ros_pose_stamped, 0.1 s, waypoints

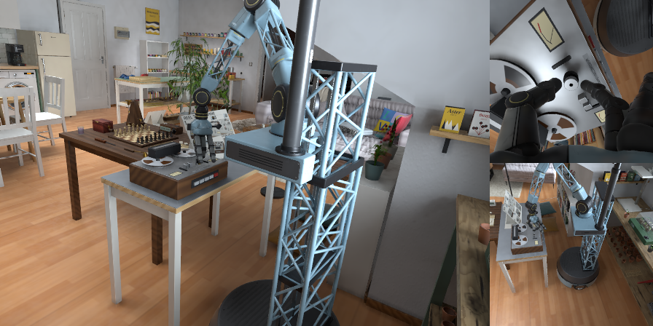R 560 -32 149, 0 1 -100, -88 48 0, 35, tips 0 -30 176, 30 125 157, 0 28 178, -30 125 157. Base. Camera -507 1002 630, 57 -75 -33, -78 -63 8
pose: {position: {x: 0.5596, y: -0.0318, z: 0.1491}, orientation: {x: -0.510, y: 0.860, z: 0.003, w: 0.003}}
gripper: {position: 0.0345}
thumb: {thumb_x: 0.0000, thumb_y: -0.0302, thumb_z: 0.1757}
index: {index_x: 0.0303, index_y: 0.1246, index_z: 0.1570}
middle: {middle_x: 0.0000, middle_y: 0.0277, middle_z: 0.1780}
ring: {ring_x: -0.0303, ring_y: 0.1251, ring_z: 0.1566}
base: {forward: 0.0000, left: 0.0000, turn_left: 0.000}

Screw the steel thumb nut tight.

pose: {position: {x: 0.5597, y: -0.0320, z: 0.1483}, orientation: {x: -0.506, y: 0.863, z: 0.003, w: -0.001}}
gripper: {position: 0.0318}
thumb: {thumb_x: 0.0000, thumb_y: -0.0282, thumb_z: 0.1757}
middle: {middle_x: 0.0000, middle_y: 0.0247, middle_z: 0.1780}
ring: {ring_x: -0.0303, ring_y: 0.1250, ring_z: 0.1567}
base: {forward: 0.0002, left: 0.0000, turn_left: 0.001}
